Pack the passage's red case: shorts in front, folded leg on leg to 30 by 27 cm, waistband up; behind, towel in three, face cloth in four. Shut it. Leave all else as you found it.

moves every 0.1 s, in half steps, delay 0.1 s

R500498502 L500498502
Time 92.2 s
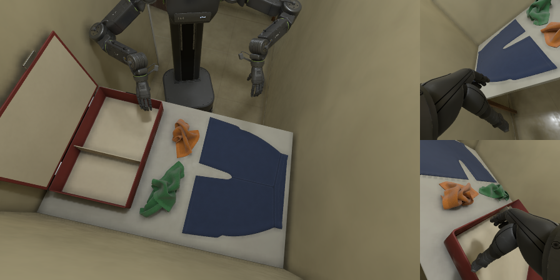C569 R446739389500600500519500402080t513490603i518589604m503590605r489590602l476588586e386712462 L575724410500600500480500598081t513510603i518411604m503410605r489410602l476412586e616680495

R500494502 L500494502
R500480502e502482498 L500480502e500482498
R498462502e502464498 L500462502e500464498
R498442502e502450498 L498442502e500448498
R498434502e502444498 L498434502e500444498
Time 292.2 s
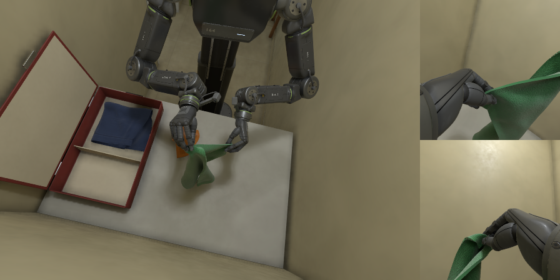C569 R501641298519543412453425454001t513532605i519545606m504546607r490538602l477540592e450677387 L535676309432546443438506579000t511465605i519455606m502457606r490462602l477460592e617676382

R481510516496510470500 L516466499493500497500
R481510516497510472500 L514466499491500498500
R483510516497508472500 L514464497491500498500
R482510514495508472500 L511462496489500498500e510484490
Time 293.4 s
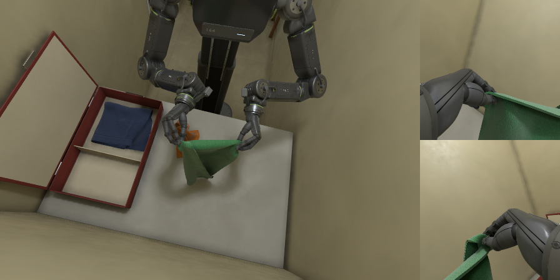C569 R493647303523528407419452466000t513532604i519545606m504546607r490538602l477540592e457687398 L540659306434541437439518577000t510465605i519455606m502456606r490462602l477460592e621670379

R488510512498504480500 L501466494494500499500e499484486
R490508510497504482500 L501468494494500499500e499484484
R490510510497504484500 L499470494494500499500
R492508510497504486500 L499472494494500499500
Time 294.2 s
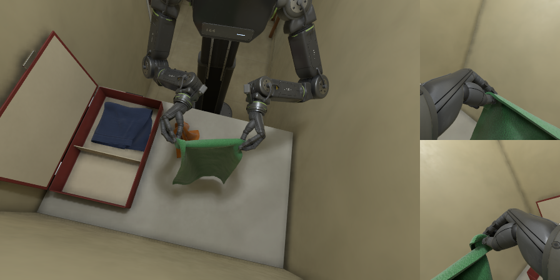C569 R490650306523521405411466471001t512532604i519545606m504546607r490538602l477540592e460690403 L540650303434538435439524575000t510464605i519455606m502456606r490462602l477460592e620667375

hold
hold
hold
hold
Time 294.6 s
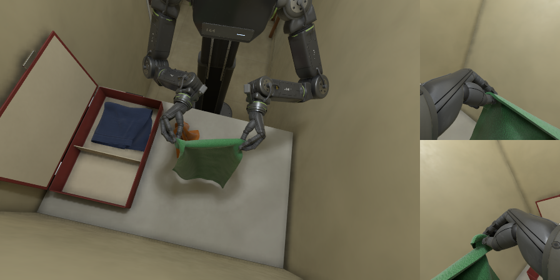C569 R490650306523521405410466471001t512532604i519545606m504546607r490538602l477540592e460690403 L540650303434537435439524575000t510464605i519455606m502456606r490462602l477460592e620667375

hold
hold
hold
hold
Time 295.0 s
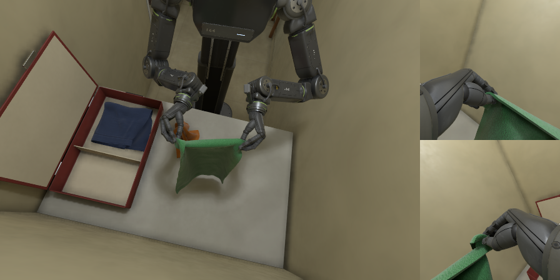C569 R490650306523521405410466471001t512532604i519545606m504546607r490538602l477540592e460690403 L540650303434537435439524575000t510464605i519455606m502456606r490462602l477460592e620667375

hold
hold
hold
hold
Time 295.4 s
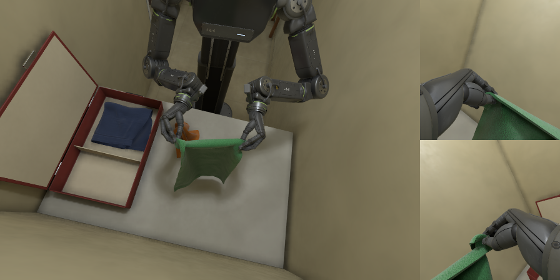C569 R490650306523521405411466471001t512532604i519545606m504546607r490538602l477540592e460690403 L540650303434537435439524575000t510464605i519455606m502456606r490462602l477460592e620667375

hold
hold
hold
hold
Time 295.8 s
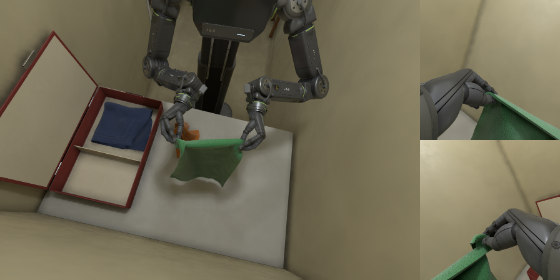C569 R490650306523521405411466471001t512532604i519545606m504546607r490538602l477540592e460690403 L540650303434537435439524575000t510464605i519455606m502456606r490462602l477460592e620667375

hold
hold
hold
hold
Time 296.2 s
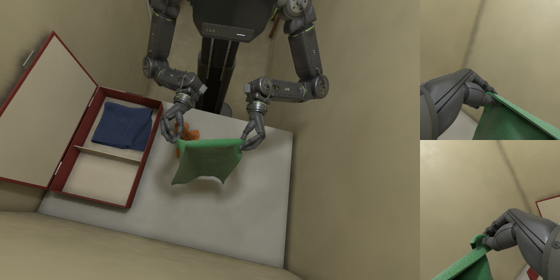C569 R490650306523521405411466471001t512532604i519545606m504546607r490538602l477540592e460690403 L540650303434537435439524575000t510464605i519455606m502456606r490462602l477460592e620667375

hold
hold
hold
hold
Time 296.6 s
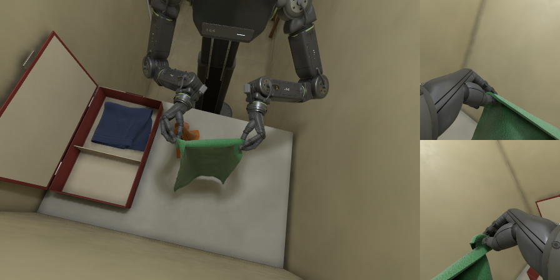C569 R490650306523521405411466471001t512532604i519545606m504546607r490538602l477540592e460690403 L540650303434537435439524575000t510464605i519455606m502456606r490462602l477460592e620667375

hold
hold
hold
hold
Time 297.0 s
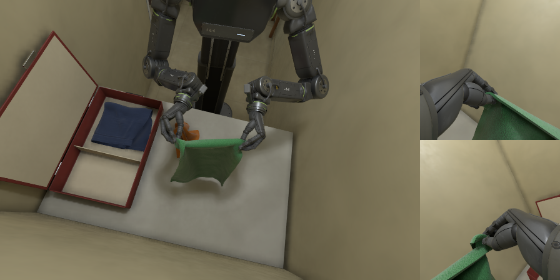C569 R490650306523521405411466471001t512532604i519545606m504546607r490538602l477540592e460690403 L540650303434537435439524575000t510464605i519455606m502456606r490462602l477460592e620667375

hold
hold
hold
hold
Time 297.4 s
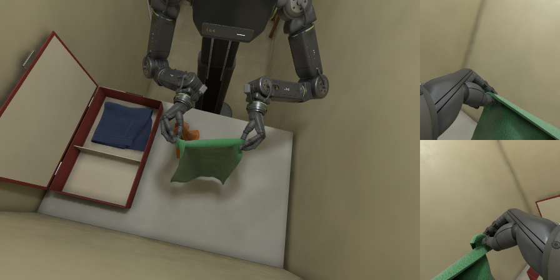C569 R490650306523521405411466471001t512532604i519545606m504546607r490538602l477540592e460690403 L540650303434537435439524575000t510464605i519455606m502456606r490462602l477460592e620667375

hold
hold
B495500504
B484501514
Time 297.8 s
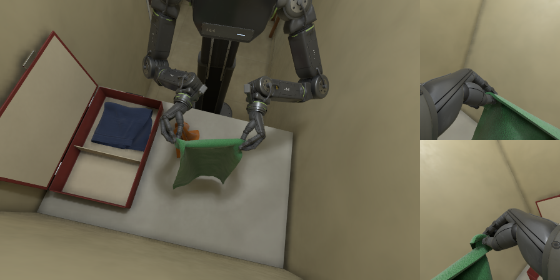C569 R490650306523521405411466471001t512532604i519545606m504546607r490538602l477540592e460690403 L540650303434537435439524575000t510464605i519455606m502456606r490462602l477460592e620667375

B469503526
B456504536
B446503544
B441503549
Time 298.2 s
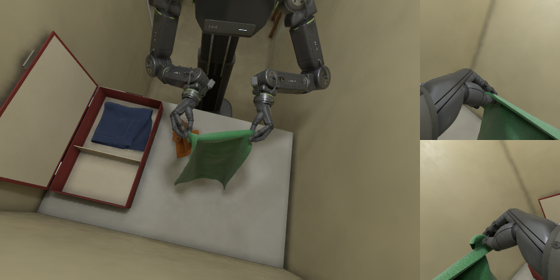C569 R501650313530521407413466465001t512532604i519544606m504546607r490538602l477540592e464690410 L551650314439538431434523571000t510464605i519455606m502456606r490462602l477460592e627667393

B440503550
B444503547
B451503541
B461503533
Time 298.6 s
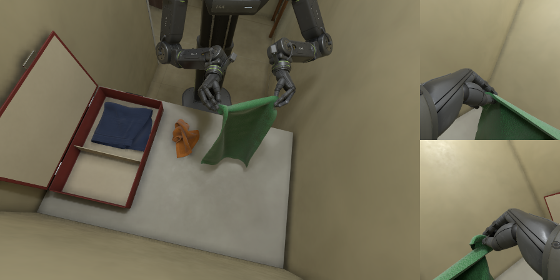C569 R524649338543521412419466453001t513532605i519544606m504546607r490538602l477540592e473690425 L573649346449537422424524561000t510464605i519455606m502456606r490462602l477460592e635667432

B474502522
B488501510
hold
hold
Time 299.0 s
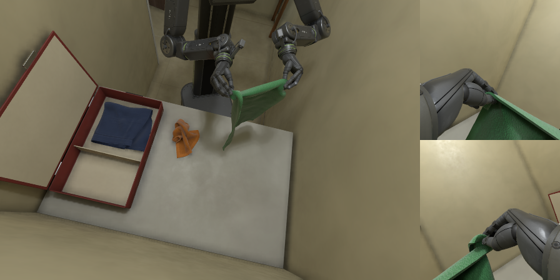C569 R533649350549520415422466447001t513532605i519544606m504546607r490538602l477540592e476690433 L582649362455537419420524555000t510464605i519455606m502456606r490462602l477460592e638667452

hold
hold
hold
hold
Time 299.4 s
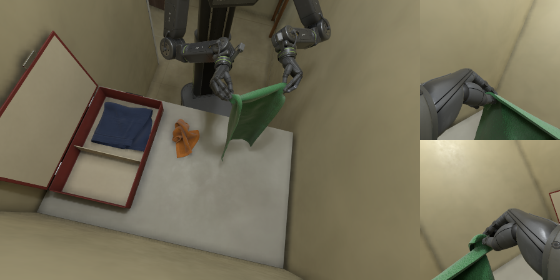C569 R532650347549521415422466447001t513532605i519544606m504546607r490538602l477540592e476690433 L581650359455538419420523555000t510464605i519455606m502456606r490462602l477460592e638667451

hold
hold
hold
hold
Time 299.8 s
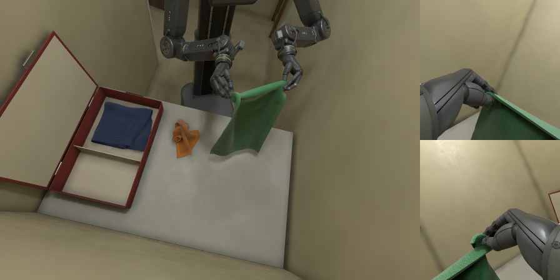C569 R532650348549521415422466447001t513532605i519544606m504546607r490538602l477540592e476690433 L581650360455537419420524555000t510464605i519455606m502456606r490462602l477460592e638667451

R499498504
hold
hold
hold
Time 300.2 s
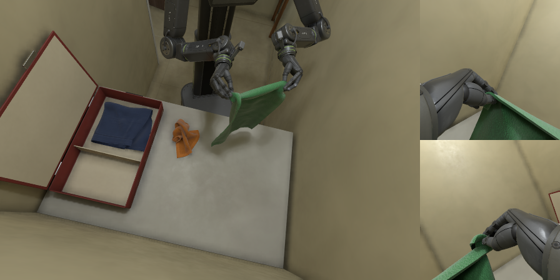C569 R532650348549521415422466447001t513532605i519544606m504546607r490538602l477540592e476690433 L581650360455537419420524555000t510464605i519455606m502456606r490462602l477460592e638667451

hold
hold
hold
hold
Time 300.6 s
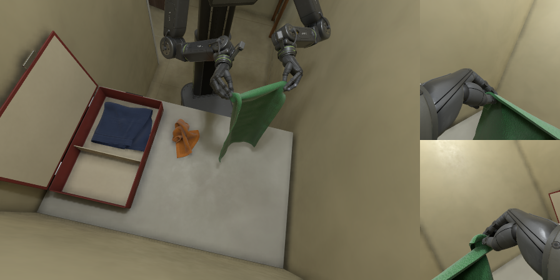C569 R533650348549521415422466447001t513532605i519544606m504546607r490538602l477540592e476690433 L581650360455537419420524555000t510464605i519455606m502456606r490462602l477460592e638667451

hold
hold
R498498502
hold
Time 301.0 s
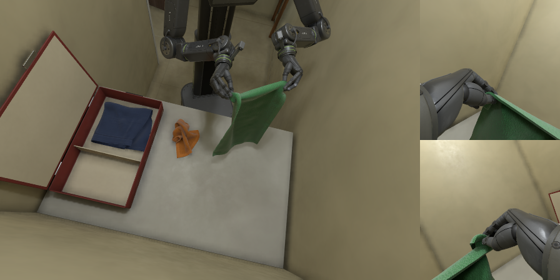C569 R533650348549521415422466447001t513532605i519544606m504546607r490538602l477540592e476690433 L581650360455537419420524555000t510464605i519455606m502456606r490462602l477460592e638667451

hold
hold
hold
hold
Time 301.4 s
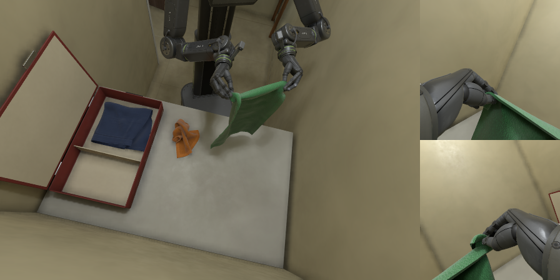C569 R533650348549521415422466447001t513532605i519544606m504546607r490538602l477540592e476690433 L581650360455537419420524555000t510464605i519455606m502456606r490462602l477460592e638667451

hold
hold
hold
hold
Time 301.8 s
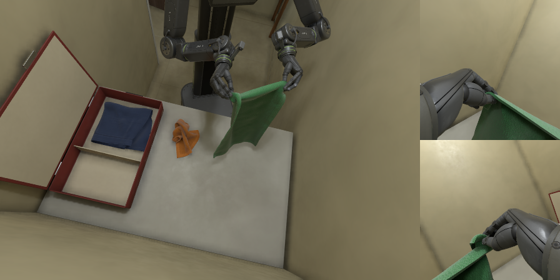C569 R533650348549521415422466447001t513532605i519544606m504546607r490538602l477540592e476690433 L581650360455537419420524555000t510464605i519455606m502456606r490462602l477460592e638667451

hold
hold
hold
hold
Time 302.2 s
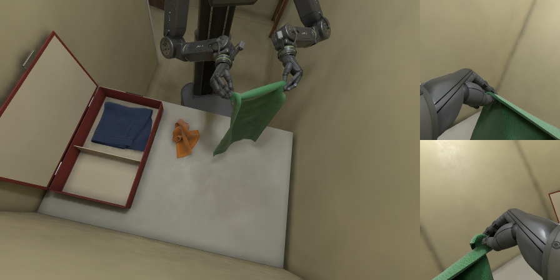C569 R533650348549521415422466447001t513532605i519544606m504546607r490538602l477540592e476690433 L581650360455537419420524555000t510464605i519455606m502456606r490462602l477460592e638667451

hold
hold
hold
hold
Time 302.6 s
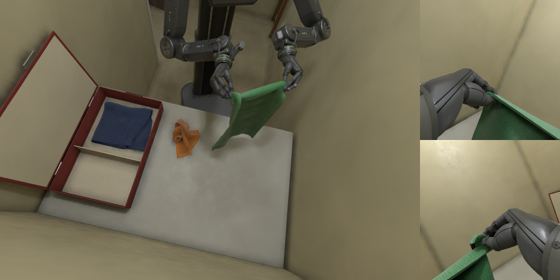C569 R533650348549521415422466447001t513532605i519544606m504546607r490538602l477540592e476690433 L581650360455537419420524555000t510464605i519455606m502456606r490462602l477460592e638667451

hold
hold
hold
hold
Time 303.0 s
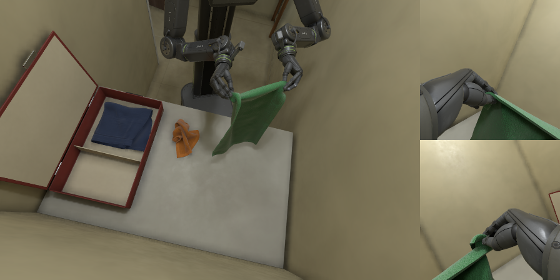C569 R533650348549521415422466447001t513532605i519544606m504546607r490538602l477540592e476690433 L581650360455537419420524555000t510464605i519455606m502456606r490462602l477460592e638667451

hold
hold
hold
hold
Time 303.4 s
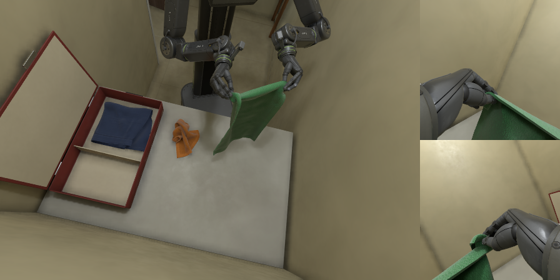C569 R533650348549521415422466447001t513532605i519544606m504546607r490538602l477540592e476690433 L581650360455537419420524555000t510464605i519455606m502456606r490462602l477460592e638667451

hold
hold
hold
hold
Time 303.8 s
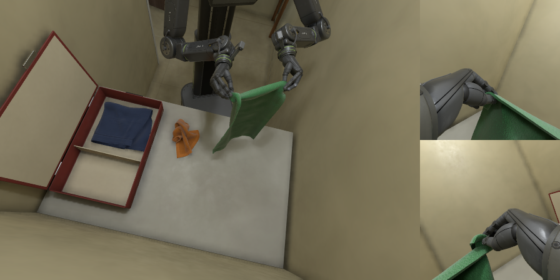C569 R533650348549521415422466447001t513532605i519544606m504546607r490538602l477540592e476690433 L581650360455537419420524555000t510464605i519455606m502456606r490462602l477460592e638667451

hold
hold
hold
hold
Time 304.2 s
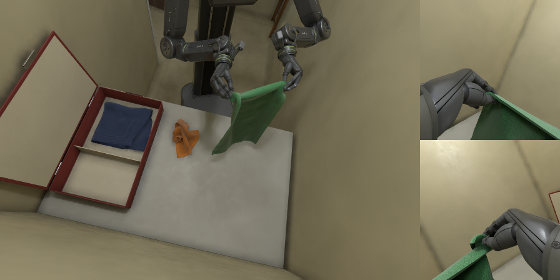C569 R533650348549521415422466447001t513532605i519544606m504546607r490538602l477540592e476690433 L581650360455537419420524555000t510464605i519455606m502456606r490462602l477460592e638667451

hold
hold
hold
hold
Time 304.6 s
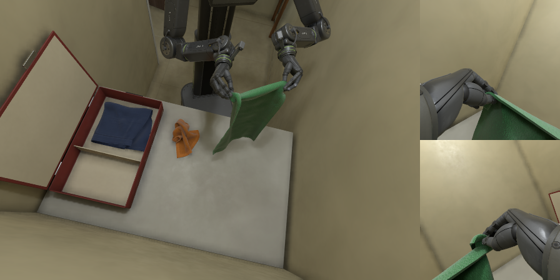C569 R533650348549521415422466447001t513532605i519544606m504546607r490538602l477540592e476690433 L581650360455537419420524555000t510464605i519455606m502456606r490462602l477460592e638667451

hold
hold
L498498502e487518505
Le469540510
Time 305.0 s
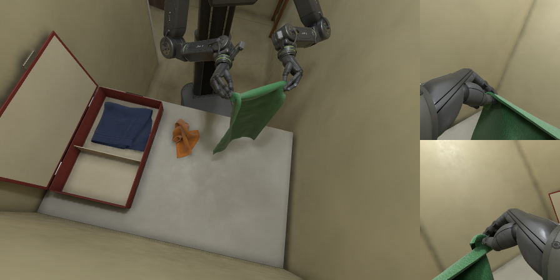C569 R533650348549521415422466447001t513532605i519544606m504546607r490538602l477540592e476690433 L581650360455537419420524555000t510464605i519455606m502456606r490462602l477460592e638667451

Le452556515
Le446560518
hold
hold
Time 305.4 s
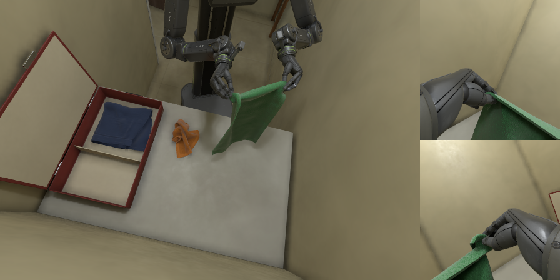C569 R533650348549521415422466447001t513532605i519544606m504546607r490538602l477540592e476690433 L581650360455538419420524555000t510464605i519455606m502456606r490462602l477460592e632674453

hold
hold
hold
hold
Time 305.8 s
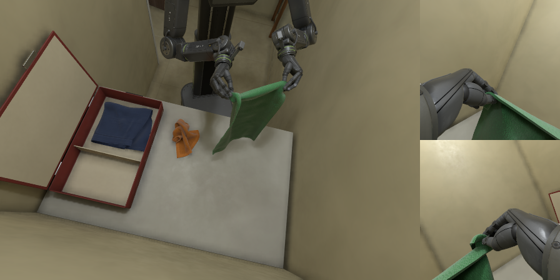C569 R532650348549521415422466447001t513532605i519544606m504546607r490538602l477540592e476690433 L581650360455537419420524555000t510464605i519455606m502456606r490462602l477460592e629677454

hold
B495503498
B486508494
B476515490
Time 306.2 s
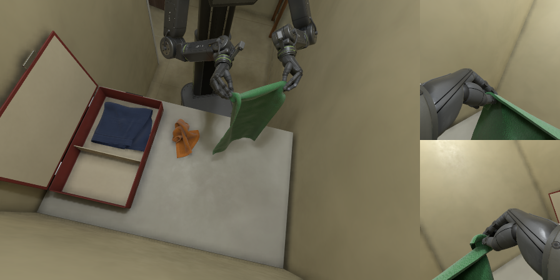C569 R532650348549521415422466447001t513532605i519544606m504546607r490538602l477540592e476690434 L581650360455538419420524555000t510464605i519455606m502456606r490462602l477460592e629677455

B467521487
B459526484
B452529481
B448532479
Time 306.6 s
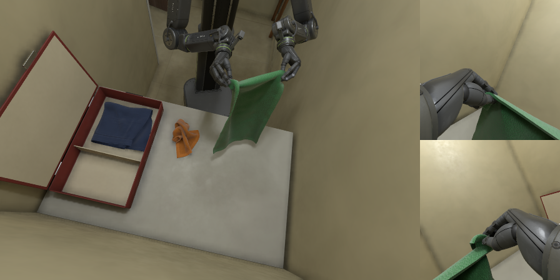C569 R532650361546521414421466449001t513532605i519544606m504546607r490538602l477540592e479690451 L581650371453538420422524558000t510464605i519455606m502456606r490462602l477460592e633677466

B445534478
B444535477
B444535477
B447534479
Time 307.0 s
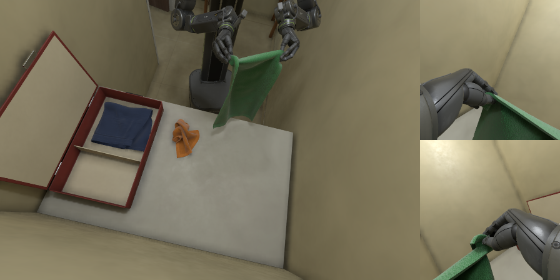C569 R533650390540521411417466455001t513532605i519544606m504546607r490538602l477540592e486690480 L582650397447537424426524563000t510464605i519456606m502456606r490462602l477460592e640677486

B451531481
B457527482
B464522485
B472517489
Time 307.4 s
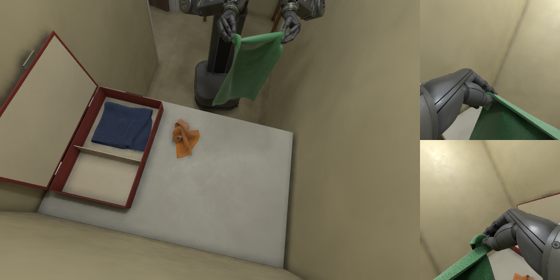C569 R536649415534521408415466461001t512532605i519544606m504546607r490538602l477540592e494690507 L586650418442537427430524568000t510464605i519456606m502456606r490462602l477460592e648677503

B481511493
B491505496
hold
hold
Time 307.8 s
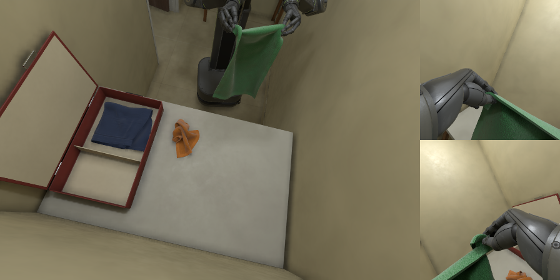C569 R537649424532521408414466463001t512532605i519544606m504546607r490538602l477540592e497690517 L587650427441537429432524569000t510464605i519456606m502456606r490462602l477460592e651677510

hold
hold
hold
hold
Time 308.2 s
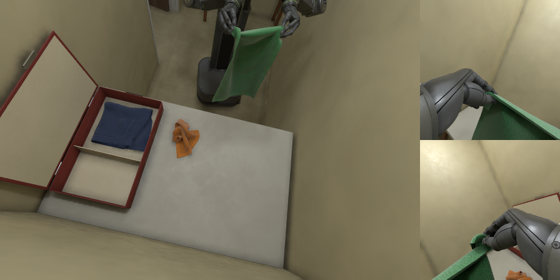C569 R536650423532521408414466463001t512532605i519544606m504546607r490538602l477540592e497690517 L586650425441538429432524569000t510464605i519456606m502456606r490462602l477460592e651677510

hold
hold
hold
hold
